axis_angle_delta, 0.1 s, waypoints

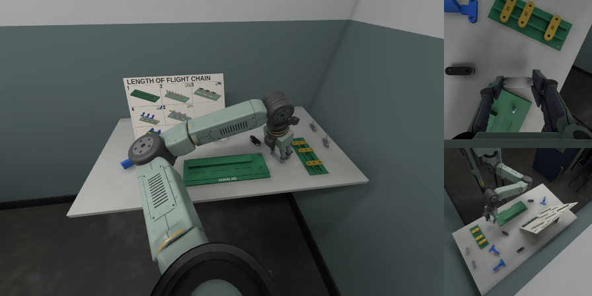R 647 -263 77, 17 -32 -93, -89 -46 0, 54. Base. Camera 237 -7 533, 70 -6 -71, -8 -100 0

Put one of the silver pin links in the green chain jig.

position: -0.7 3.5 0.5; rotation: 0.09 0.04 1.00 17.2; gripper: 4.5
